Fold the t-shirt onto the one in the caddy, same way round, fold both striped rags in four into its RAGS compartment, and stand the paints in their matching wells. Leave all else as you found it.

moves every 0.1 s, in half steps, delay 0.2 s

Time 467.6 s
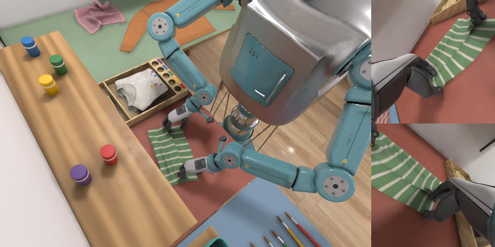C558 R515710375500600500402500479037t515521624i521573625m504573625e496628427 L531710324499600500599501512043t515482624i521424625m504425625e619641298

L496506500t500497500
L494506500i500504501m500498501
L494506498i500509501m500501501
L494508498i500509501m500503501
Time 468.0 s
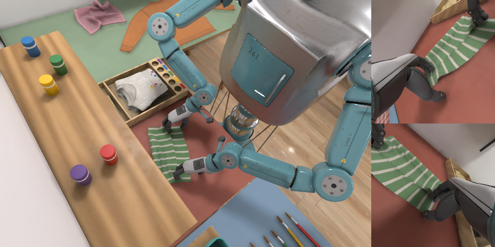C558 R515710375500600500402501479037t515521624i521573625m504573625e496628427 L529710324499600500599501512071t515492624i521406624m504407624e618641298

L496508498i500507500m500503501
L496508498i500506500m499503501
Lm499503501
L500508500i500504500m499503501
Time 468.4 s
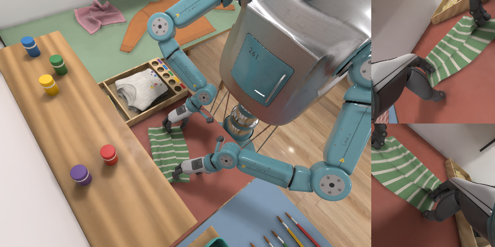C558 R515710375501600500402501479037t515521624i521573625m504573625e496628427 L528710324499600500599501512064t515491624i521414625m504411625e617641299

Rm500501501 L502510500500498498500m500502501
Lm500502502
Li501501501m500502502
hold
